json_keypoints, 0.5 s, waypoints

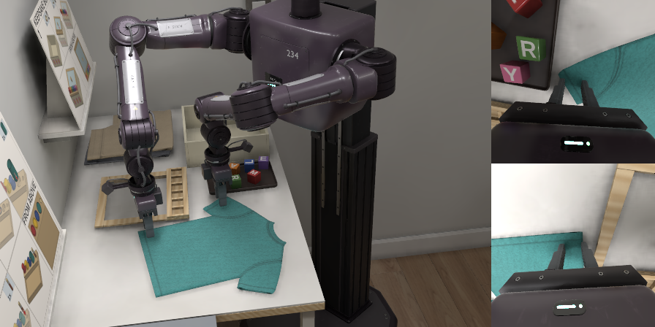R 486 -176 21, 0 0 -100, -47 -88 0, 31. L 261 -138 21, 0 0 -100, 47 88 0, 31. Base. Camera 1280 1072 1096, -58 -63 -52, -71 70 -5
{"right": {"points": [486.2, -176.4, 141.1, 498.4, -153.4, 21.2, 474.5, -198.8, 21.0]}, "left": {"points": [260.9, -138.5, 140.6, 273.2, -115.6, 20.7, 249.1, -161.0, 20.6]}, "base": [0.0, 0.0, 0.000]}

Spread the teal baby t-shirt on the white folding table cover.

{"right": {"points": [485.7, -176.6, 139.1, 497.9, -153.5, 19.2, 474.0, -199.0, 19.0]}, "left": {"points": [261.0, -138.7, 139.0, 273.6, -115.9, 19.0, 249.6, -161.3, 18.9]}, "base": [0.0, 0.1, 0.000]}
